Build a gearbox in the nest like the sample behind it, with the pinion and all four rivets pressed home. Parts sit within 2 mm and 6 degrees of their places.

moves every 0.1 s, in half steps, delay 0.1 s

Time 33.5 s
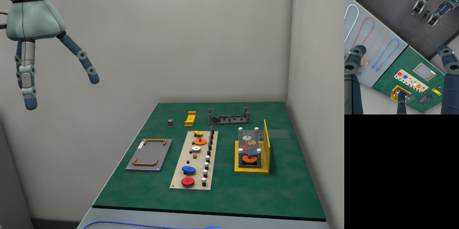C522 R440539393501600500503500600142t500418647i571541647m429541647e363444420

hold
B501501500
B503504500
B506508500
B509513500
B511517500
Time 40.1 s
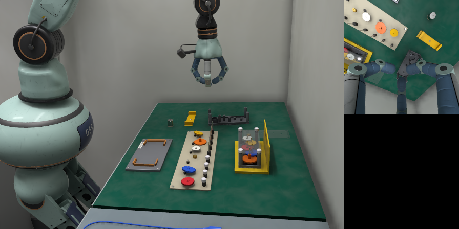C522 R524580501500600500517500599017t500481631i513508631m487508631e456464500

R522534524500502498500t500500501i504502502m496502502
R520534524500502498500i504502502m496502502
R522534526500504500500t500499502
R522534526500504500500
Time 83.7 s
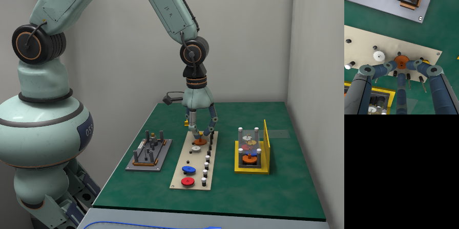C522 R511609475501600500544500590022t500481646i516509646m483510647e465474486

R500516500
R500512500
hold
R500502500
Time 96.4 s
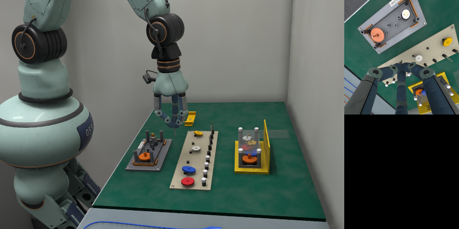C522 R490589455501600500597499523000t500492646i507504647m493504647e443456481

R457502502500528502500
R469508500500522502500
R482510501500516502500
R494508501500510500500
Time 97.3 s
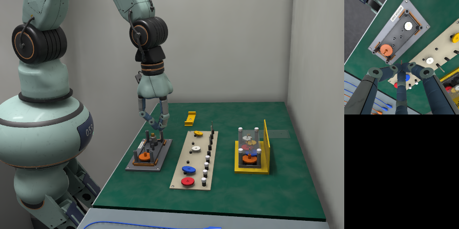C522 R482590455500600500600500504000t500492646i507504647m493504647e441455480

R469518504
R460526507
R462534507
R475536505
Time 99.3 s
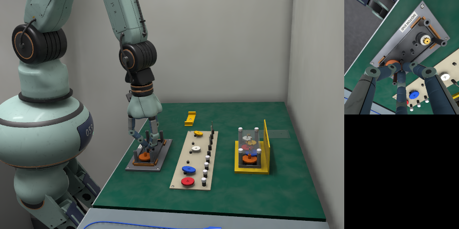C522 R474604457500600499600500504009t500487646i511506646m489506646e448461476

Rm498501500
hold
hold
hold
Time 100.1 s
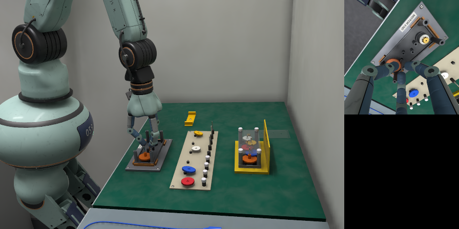C522 R474602457500600499600500504014t500485646i513508647m487507646e446459477

R500484502
R500490500
hold
R500498500
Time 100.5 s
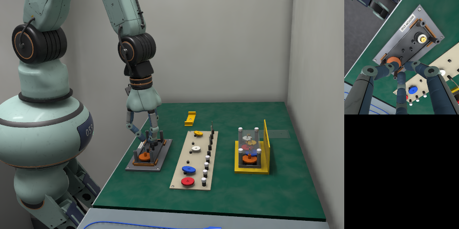C522 R474599457500600499600500504014t500485646i513508647m487507646e444457478

hold
hold
R510490490500502500500t500494500i505503500m495503500
R524480478500506500500t500486500i512507500m488507500
R548488462500508500500
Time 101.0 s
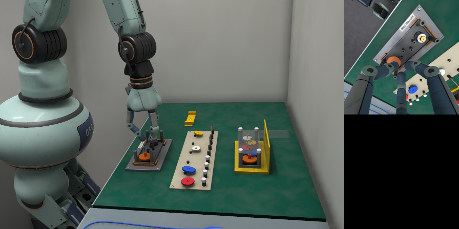C522 R475598455500600499600500503019t500482646i515509647m485509646e443457478

R567504445500508500500
R575518437500508500500
R575528437500508500500
R567534443500508500500
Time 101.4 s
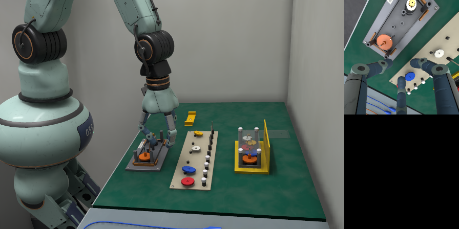C522 R489599444500600500600500497041t500471646i525514647m475514646e451465470

R558536452500508498500
R538534468
R519528483498502500500
R507516493498502500500
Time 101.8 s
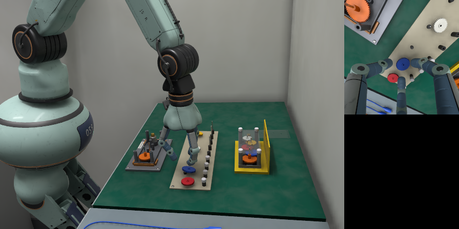C522 R500607435500600501600500493041t500471646i525515647m475514646e458475465

hold
hold
hold
hold
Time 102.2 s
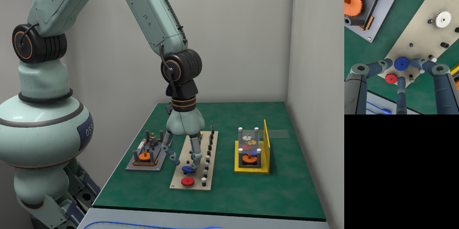C522 R501608434500600500600500492041t500471646i525515647m475514646e458475465

R500510500500504500500
R500522500500508500500
R502526502
R503522507
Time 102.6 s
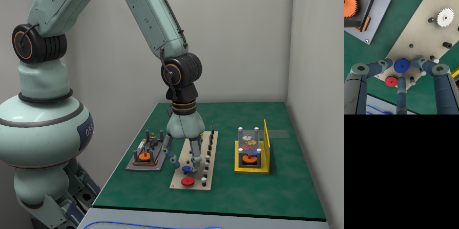C522 R501612434500600500599500488041t500471646i525515647m475514646e460478464

R502512511
R501504516
R501502518
R503500517
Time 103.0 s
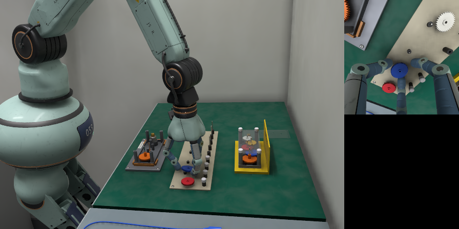C522 R501614438500600500599500488041t500471646i525515647m475514646e461478465

R502500509
hold
R500500500
hold
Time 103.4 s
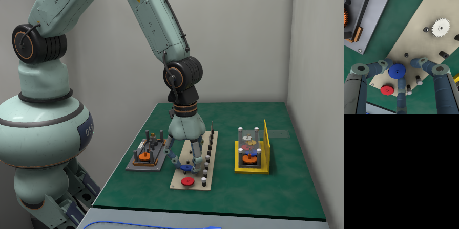C522 R501614439500600500599500488041t500471646i525515647m475514646e461478466

hold
R498500502
hold
R496500501
R495500503
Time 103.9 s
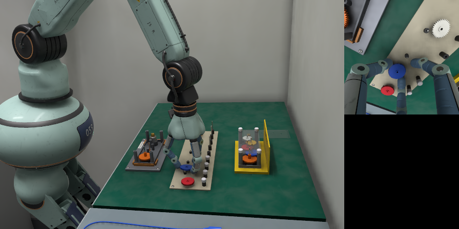C522 R501614439500600500599500488041t500471646i525515647m475514646e461478466

R495500503
hold
R498500502
hold
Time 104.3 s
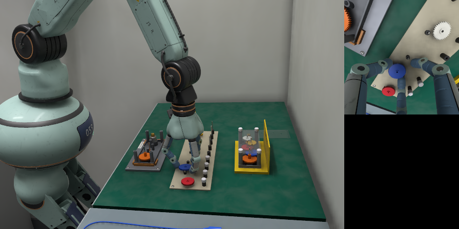C522 R500614439500600500599500488041t500471646i525515647m475514646e461477466

R500500500
hold
hold
R498500498
R495500493
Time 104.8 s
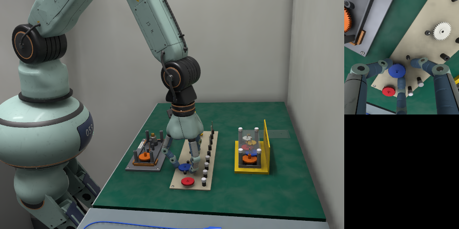C522 R500614439500600500599500488041t500471646i525515647m475514646e461477466

R493500493
R495500493
R495500493
R495500493
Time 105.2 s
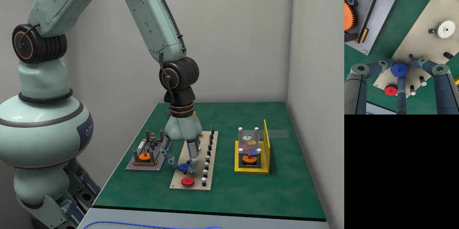C522 R499613438500600500599500488041t500471646i525515647m475514646e460477465

hold
hold
hold
Rt500504500i496497500m504498500
hold
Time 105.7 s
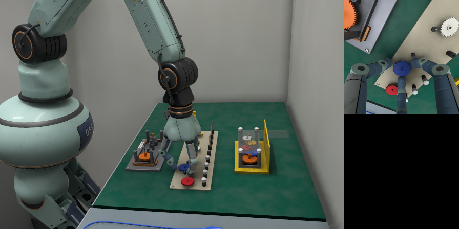C522 R498613437500600500599500488040t500472646i524514647m476514646e460477465

Rt500504500i495497500m504498500
Rt500504500i495497500m504498500
Rt500504500i499500500m504498500
Rt500501500i498499499m501499500
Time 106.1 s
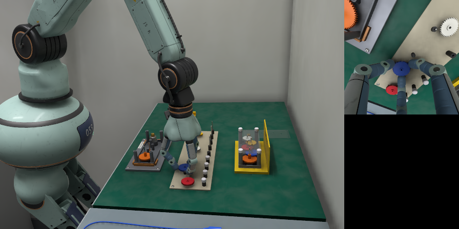C522 R498613437500600500599500488032t500476647i521512647m479512647e460477465

Rt500503498i493496497m505497497
Rt500504498m506496497
Rt500503499i494496498m505498498
Rt500503499i495497498
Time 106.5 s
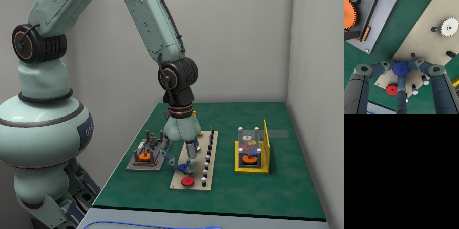C522 R498614437500600500599500488030t500476646i520512647m480511646e460477465

hold
hold
R500482500
R495464503t500504499i495496498
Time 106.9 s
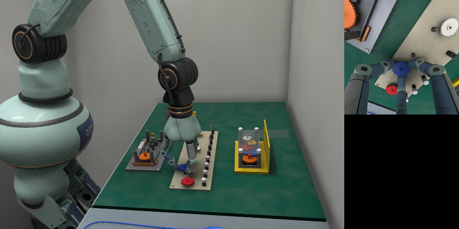C522 R498612437500600500599500488030t500476646i520511647m480511646e459476465

R474450520500494500500m505498498
R450446538500490500500
R433450553500488500500t500504498
R426460558500488500500t500505498i494496497m505497498
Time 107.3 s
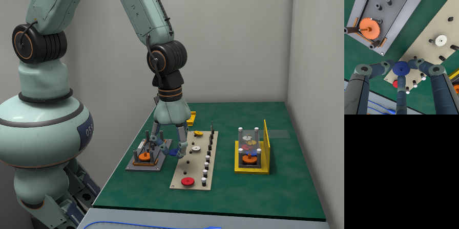C522 R489601444501600500600499494030t500476647i520511647m480511646e451465471

R428472558500488500500i493496497m506497498
R433484553502490502500
R453500536502492502500
R472510521502494502500
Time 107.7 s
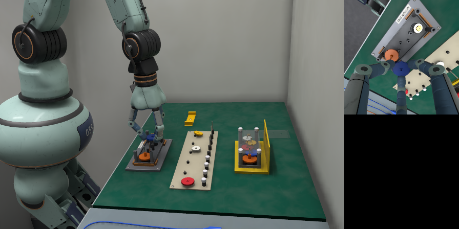C522 R475597455501600500600499502030t500476646i520511647m480511646e443457478

R488510508
R497504504500498500500
hold
hold
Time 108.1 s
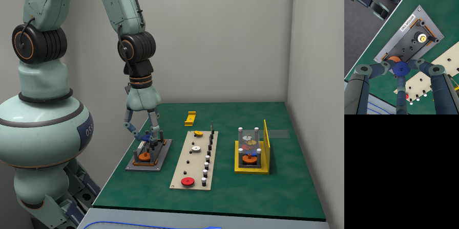C522 R474599457500600500600500504030t500476646i519511647m480511646e443457478

R500504500
R502508500
R502508500
R502508500
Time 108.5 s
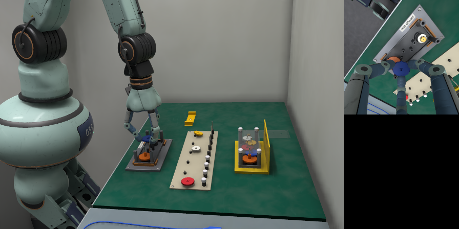C522 R474600457500600500600500504030t500476646i519511647m480511646e444458477

R500508500
R500506500
hold
hold
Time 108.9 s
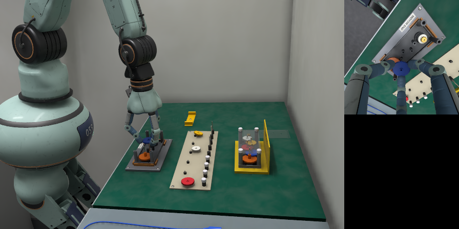C522 R474601457500600500600500504030t500476646i519511647m480511646e445459477

hold
R500510500
R500522500
R500528500
R500532500
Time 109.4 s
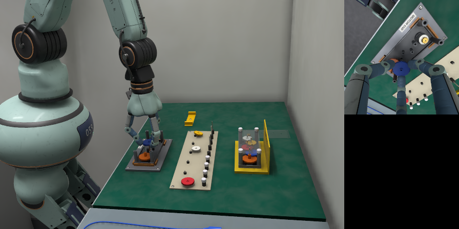C522 R474604457500600500600500504030t500476646i519511647m480511646e448461475

R500526500
R498520500
R500510500
R500504500
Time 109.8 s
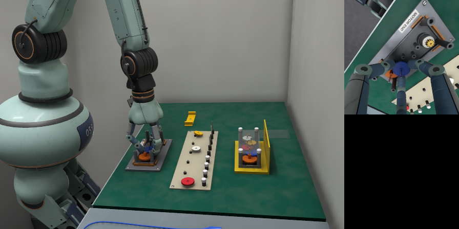C522 R474609457500600500600500504030t500476646i519511647m480511646e451464474

hold
hold
hold
Ri495496498
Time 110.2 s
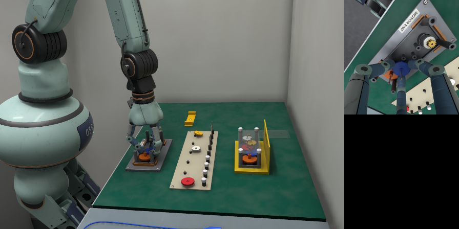C522 R474610457500600500600500504030t500476646i519511647m480511646e451464474

Rt500502499i498498499m503499499
Rt500499500i501500500m499500500
Rt500497500i502501500m498501500
Rt500497500i503502500m497502500
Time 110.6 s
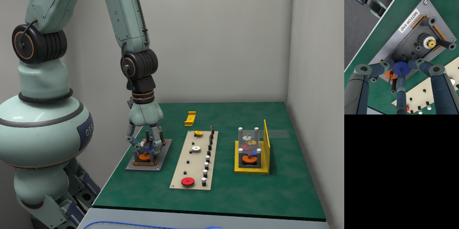C522 R474610457500600500600500504032t500475646i521512647m479512646e451464474

hold
Ri503502500
Rm499501500
Ri501501500
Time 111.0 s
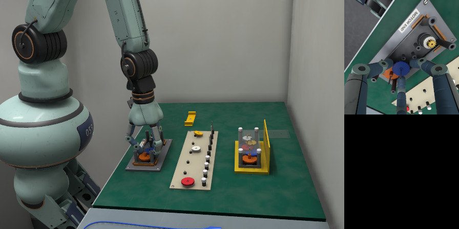C522 R474610457500600500600500504039t500473646i524514647m476514646e451464474

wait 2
R500492500
R500480500
R498470500
R500464500
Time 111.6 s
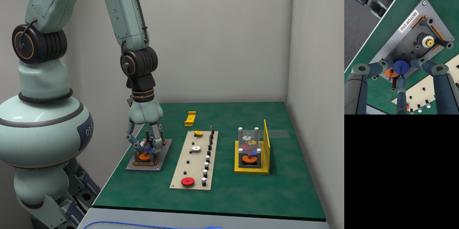C522 R474607457500600500600500504039t500473646i524514647m476514646e449462475

R500466500
R500474500
R500486500
hold
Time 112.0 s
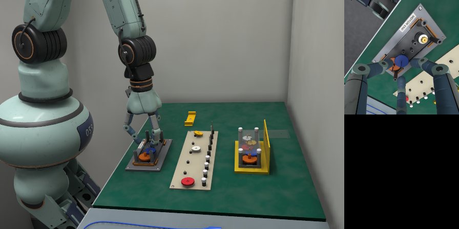C522 R474600457501600500600499504039t500473646i524514647m476514646e444458477

hold
R510486500t500502500i497499500m502499500
R524474502t500511500i489494500m510494500
R551474507t500511500
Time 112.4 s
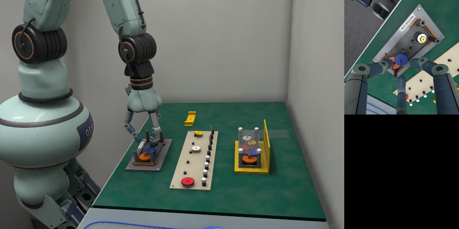C522 R475598457500600500600500504037t500474646i523514647m477513646e443457479

R579480511t500504499i494496498m506497498
R595490513t500515493i481488488m519489489
R599498512t500505498i493496496m507496497
R597504514500498500500t500513494i484491491m515491491
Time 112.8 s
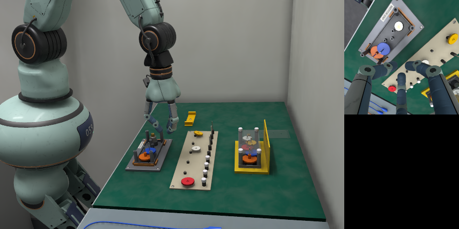C522 R492594459500600500600500504003t500488643i507504642m492504642e450460481

R597510514t500516490i480489485m520489485
R587518512t500497502i503502503m498502503
R573524509t500494503i505504504m496504504
R548524507t500493503i506504504m494504504
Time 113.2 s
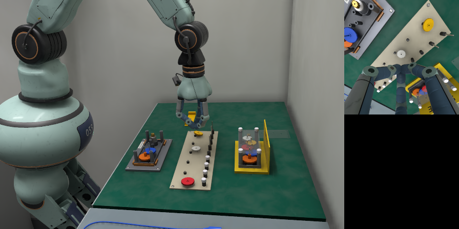C522 R513597462499600500600501505001t500490643i507503642m493503643e460470482

R524524502t500496503i506504503m494504503
R508514499
hold
Ri501501501
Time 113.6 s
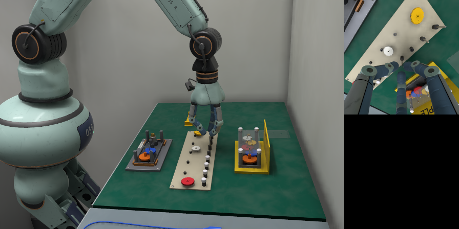C522 R518601463500600500600500505014t500485647i513507646m487507646e463473481

hold
R500502500
R500508500
R500514500
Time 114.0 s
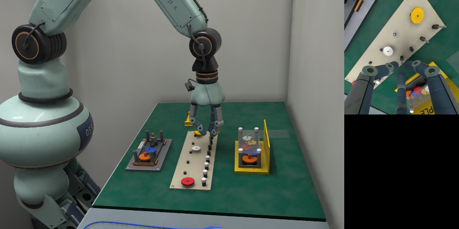C522 R518602463500600500600500505015t500485647i514508647m487508646e463473481

R500516500
R500518500
R500516500
R500512500
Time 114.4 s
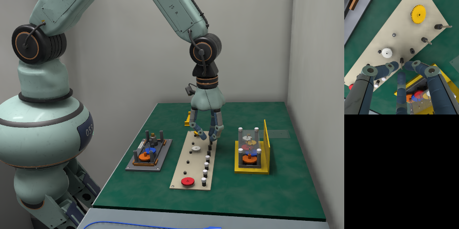C522 R518605463500600500600500505015t500485647i514508647m487508646e465475481

R500506500
hold
hold
Rt500505500i496498500m504498500
hold
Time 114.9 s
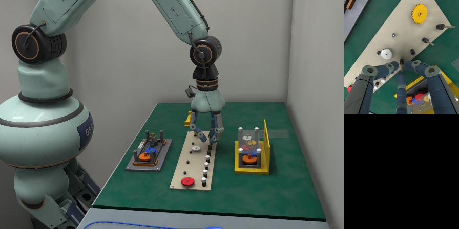C522 R518606463500600500600500505013t500486647i513507647m487507646e465476480

Rt500506500i495497500m504498500
Rt500506500i495497500m504498500
Rt500505500i495497500m504498500
Rt500505500i495497500m504497500
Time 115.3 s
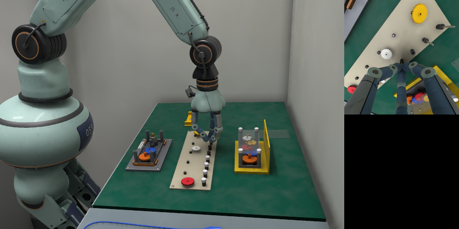C522 R518606463500600500600500505001t500493647i508504647m492505647e465476480

Rt500501499i499499499m502498500
Rt500504498i495497497m504498498
Rm504498497
Rt500504498
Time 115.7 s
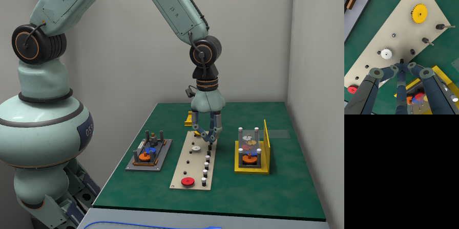C522 R518606463500600500600500505000t500494647i507504647m493504647e465476480

hold
hold
R500482500
R498464500500496498500
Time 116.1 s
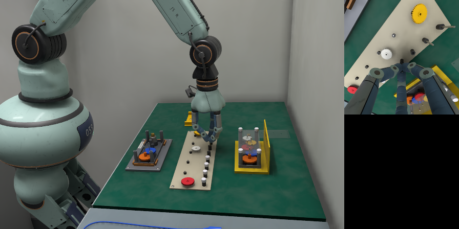C522 R518605463500600500600500505000t500494647i507504647m492504647e465475481

R484458499500484498500
R470458498500474500500
R454462498500468502500
R442466497500464502500
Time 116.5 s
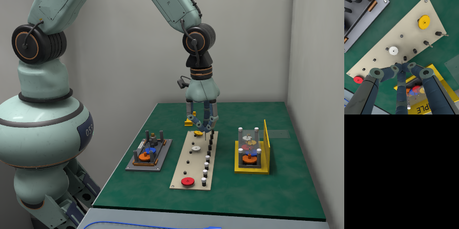C522 R512596462501600500598499522000t500494647i507504647m492504647e457467482

R435472498502464502500
R434474496500464500500
R434478496500464500500
R431482497500462502500
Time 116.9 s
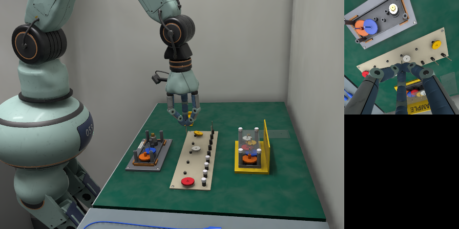C522 R497590462501600500588499548000t500494647i507504647m492504647e447458483

R434488496500464502500
R438492497500464502500
R445500498500466502500
R458506498500470502500
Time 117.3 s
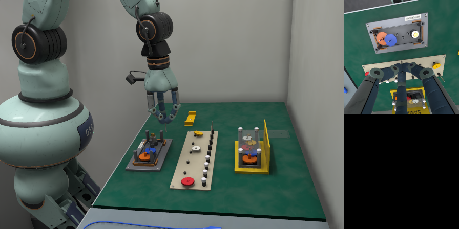C522 R483588461501600500571500570000t500494647i507504647m492504647e440453484

R474510497500478500500
R486512499500486500500
hold
R498504500
